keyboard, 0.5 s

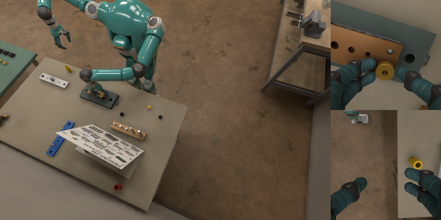R -737 915 931, -1 100 -1, -38 -1 -93, 53, tips 0 -36 145, 12 34 146, -12 34 146. L -475 1043 575, 0 100 -1, 99 -1 -15, 29, tips 0 23 145, 12 -22 146, -12 -22 147. Base. Camera 1983, -2 92 40, 100 2 0

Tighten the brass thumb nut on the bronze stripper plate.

L> d1 f1 e1 x11 thumb 0 -6 0 index 0 6 0 middle 0 6 0
